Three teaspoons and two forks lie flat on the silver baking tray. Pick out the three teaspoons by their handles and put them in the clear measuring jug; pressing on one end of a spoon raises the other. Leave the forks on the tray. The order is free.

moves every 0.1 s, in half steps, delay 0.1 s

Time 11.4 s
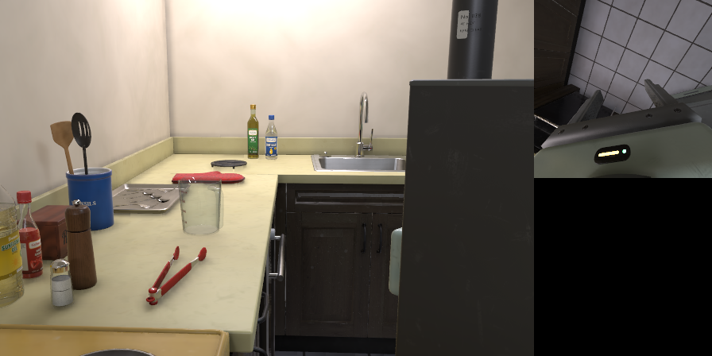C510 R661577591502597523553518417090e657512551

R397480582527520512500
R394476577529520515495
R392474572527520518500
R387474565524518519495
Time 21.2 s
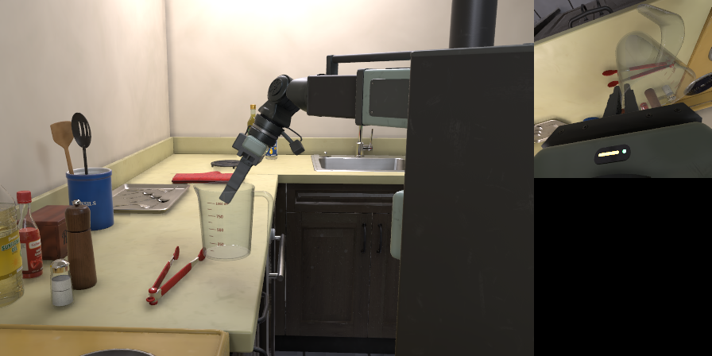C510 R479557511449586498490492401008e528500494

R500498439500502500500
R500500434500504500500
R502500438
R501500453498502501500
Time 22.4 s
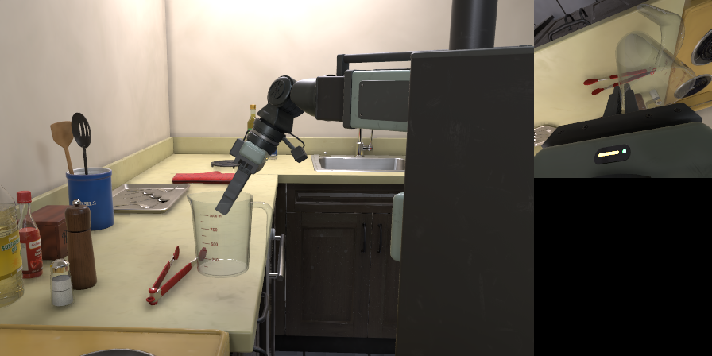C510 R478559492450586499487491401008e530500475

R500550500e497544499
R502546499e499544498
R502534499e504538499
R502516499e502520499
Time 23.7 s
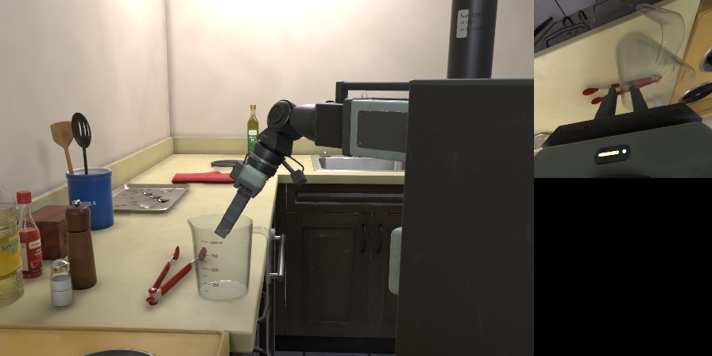C510 R478570492450586499487491401040e529512475

hold
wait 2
R500494500502500506500
R497486499503498514500
R496472499503494522500
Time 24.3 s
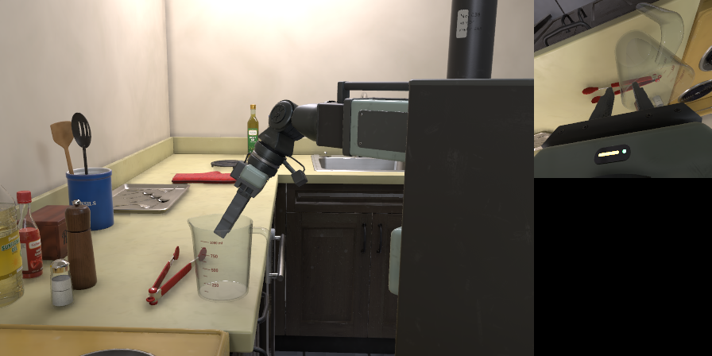C510 R478569492447585500487492401040e530512474

R492458501506492530500
R492448503507488533500
R492446503510482535500
R491446505516476533500
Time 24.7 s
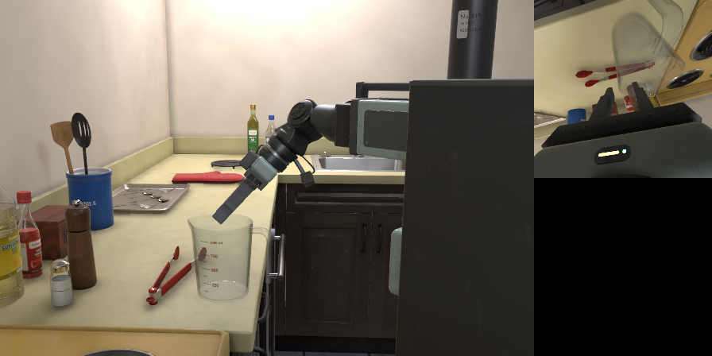C510 R477560492430572498497494400040e538512474

R491448505521468529486
R490462508529454524500
R489480510539442516500
R489490512547440513500
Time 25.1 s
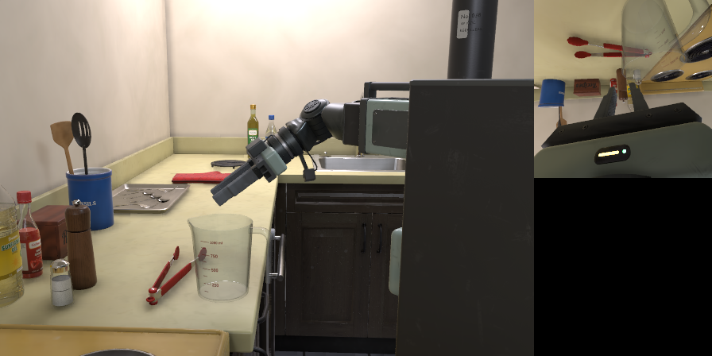C510 R475551493420559488525514404026e544512480

R491492510550440514500
R493494509548440517500
R491496512549442519500
R492498513550444521500
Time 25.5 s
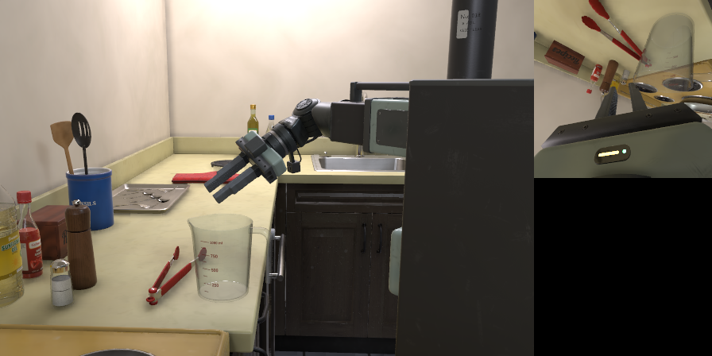C510 R472550496423556471561554441026e539512495

R493498511550444523500
R493498511548442523500
R491498510549442525500
R491498510548442528500
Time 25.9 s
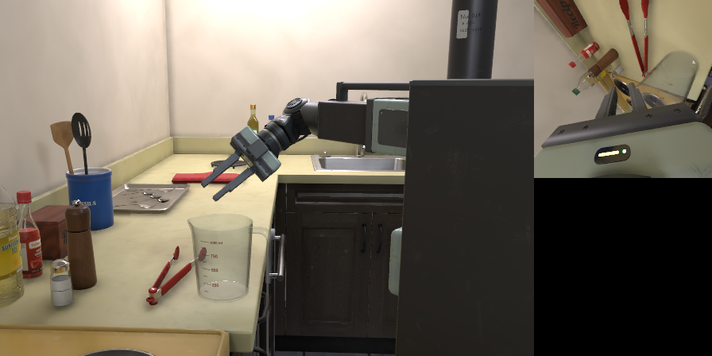C510 R471550498427556461565575487026e535512503

R493500509546442528500
R494500508544442529500
R494500506542442530500
R491500505541442532500
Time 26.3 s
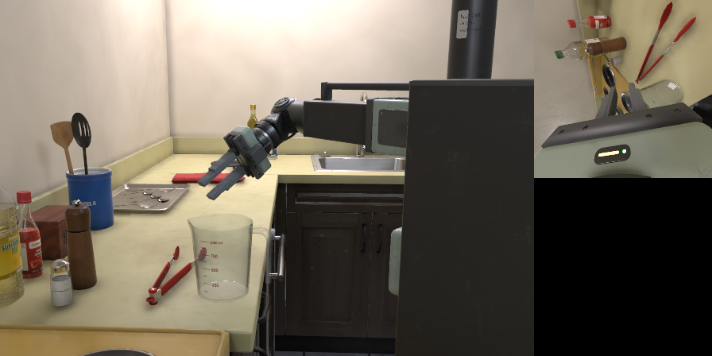C510 R469549500434556449541583538026e528512512

R489502504540442535500
R485504501540442535500
R485504499538442535500
R484506497536440536500
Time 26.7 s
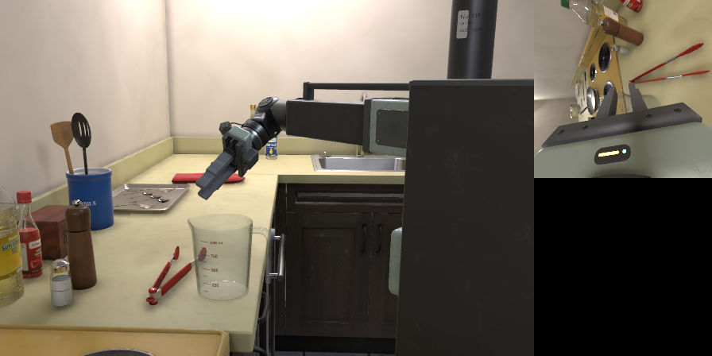C510 R467550500444557439496571570026e520512520

R482506498535440539500
R482506496533440539500
R481508494531440540500
R480508492529440541500
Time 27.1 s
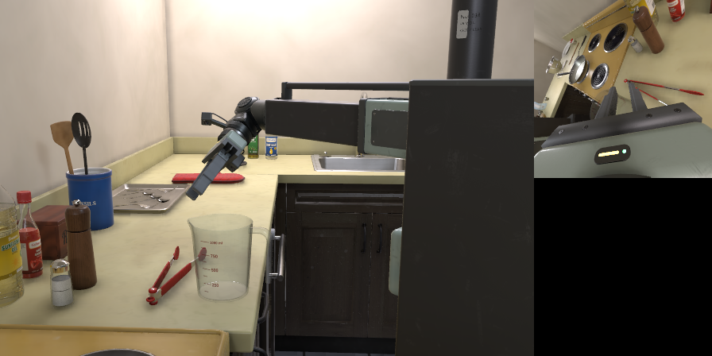C510 R462552499459559430440540569026e505512527

R480508492527442541500
R480508492524446538500
R483508495520454533500
R490506495513466525500
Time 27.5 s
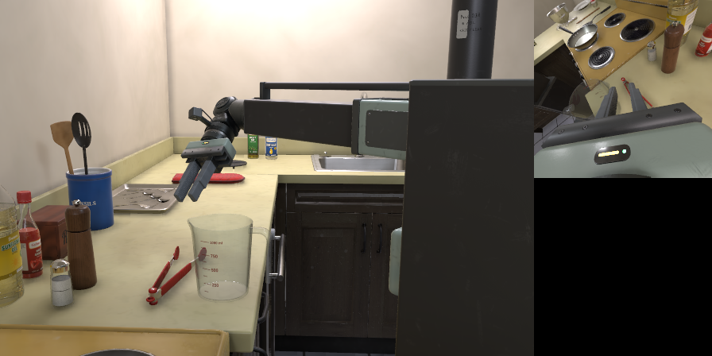C510 R458553498471562427410508542026e494512528

R494502496508480516500
hold
R500500500501498502500
hold
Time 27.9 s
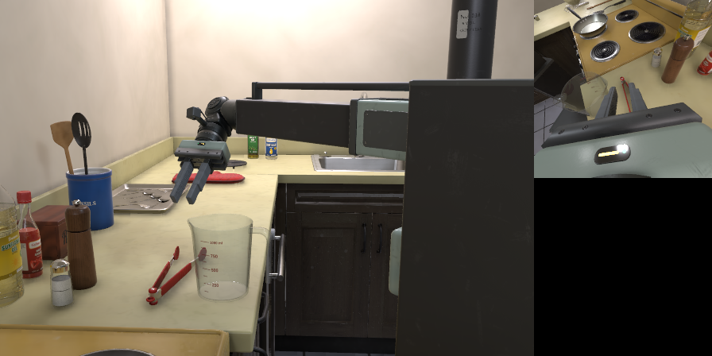C510 R457554497473562426406500534026e492512528

hold
R500502500
R500508500e498508501
R500520500e498522501
R500536500e498534501
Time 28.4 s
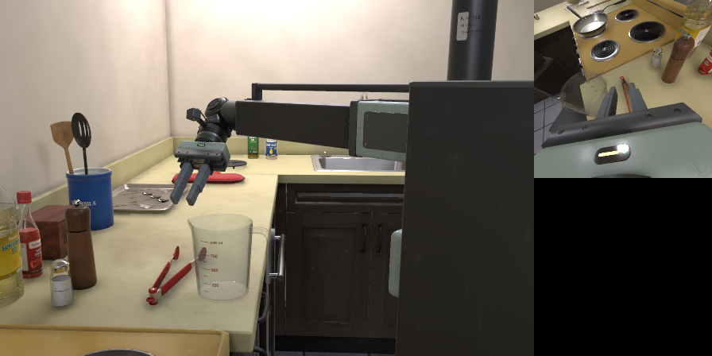C510 R457556497473562426406500534026e492514528

R500548500e497542499
R500558500e496546495
R501556502e497544497
R500552500e497544499
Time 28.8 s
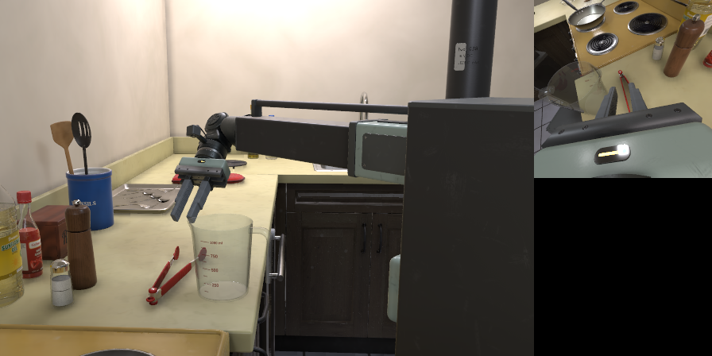C510 R457565497474563427406500534026e492521528

R500550500e497544499
R500550500e497544499
R500548500e498544501
R500548500e500544500
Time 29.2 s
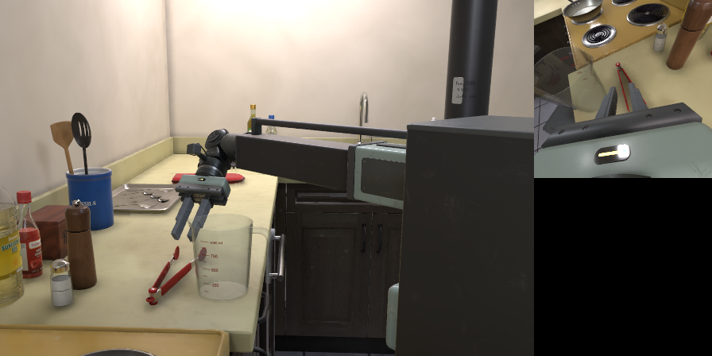C510 R457575497474564427406500534026e491531528

R500540500e499544504
R500528500e500534506
hold
hold
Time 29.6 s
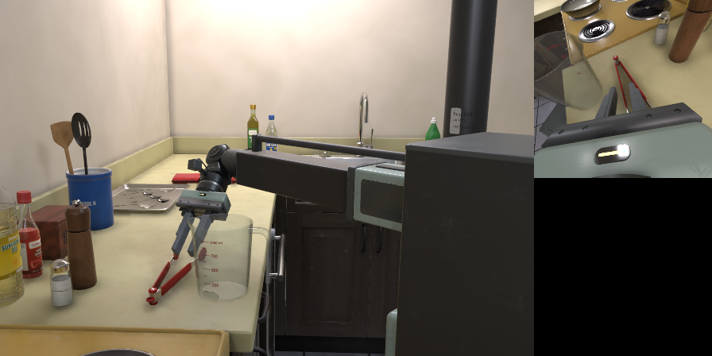C510 R457583497473562426406500534026e492541528

hold
R501506502
R501520502e500520500
R500536500e500534500
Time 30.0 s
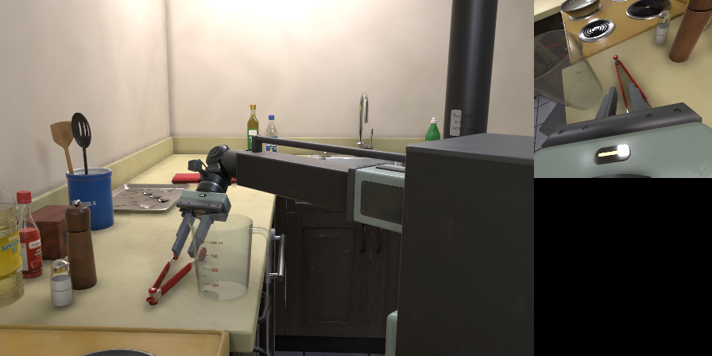C510 R457583497473562426406500534026e492541528

R500544500e499542498
R500542500e500542500
R502530499e500530500
R502514499
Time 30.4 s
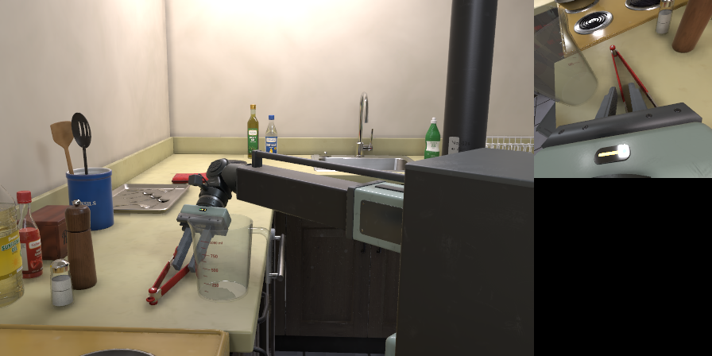C510 R457593497473562426406500534026e492551528

hold
hold
hold
R500500500500500500474
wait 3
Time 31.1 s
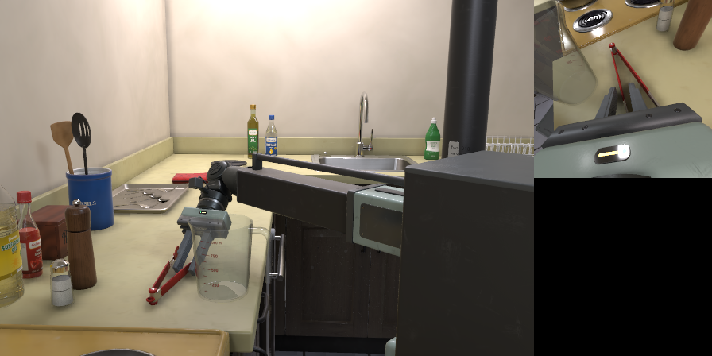C510 R457593497474562426406500534026e492551528

hold
hold
hold
hold
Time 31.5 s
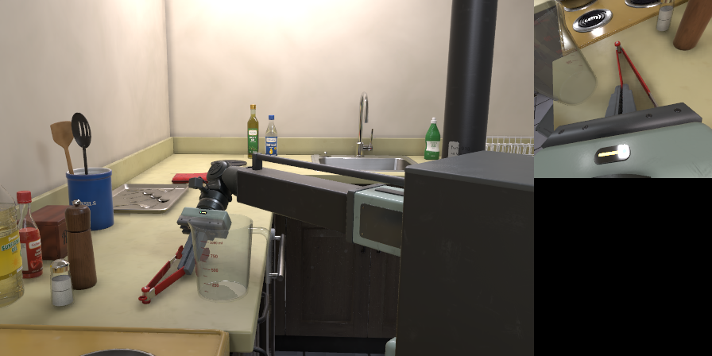C510 R457593497473562427406500534003e492551528

R500498500
R500492500e498494501
R500480500e498482501
R500466500e498468501
R500456500e499460503
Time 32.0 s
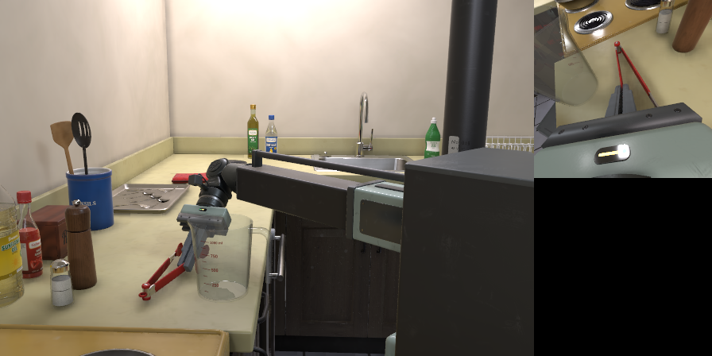C510 R457589497474562426406500534003e492547528

R500446500e499456504
R500442500e500456506
R500444500e502456506
R500446500e501456504
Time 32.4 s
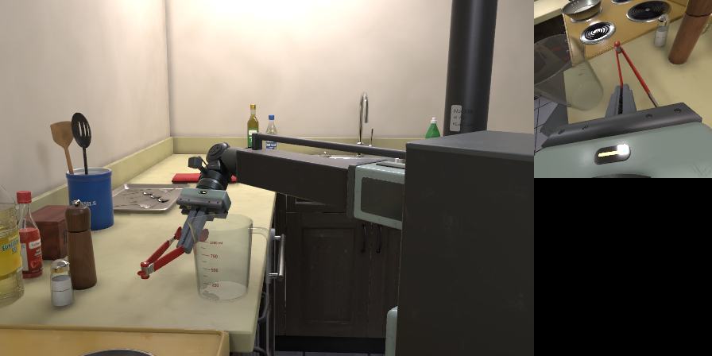C510 R457580497473561426406500534004e492540529

R502448499e501456502
R502448499e501456502
R500450500e499456503
R500450500e499456503
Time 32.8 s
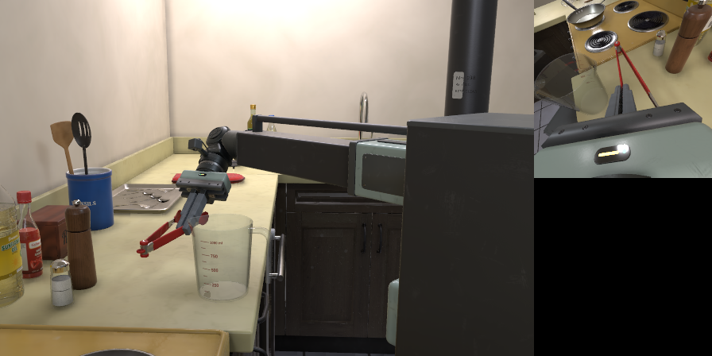C510 R457569497473561425406500534004e492530529

R500450500e499456503
R500448500e499456503
R500448500e499456503
R500450500e499456503
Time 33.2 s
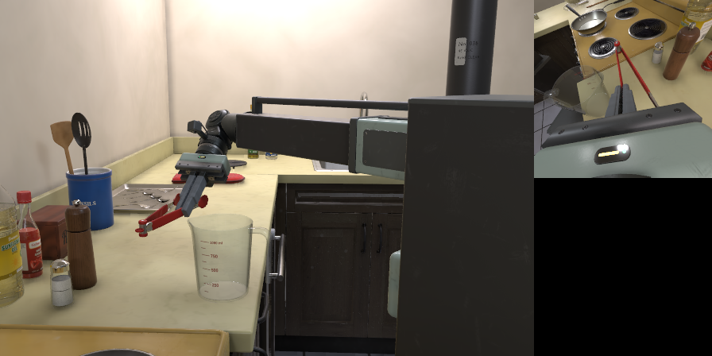C510 R457559497473561425406500534004e492520529

R500458500e497456499
R500470500e497464497
R500484500e499482498
hold
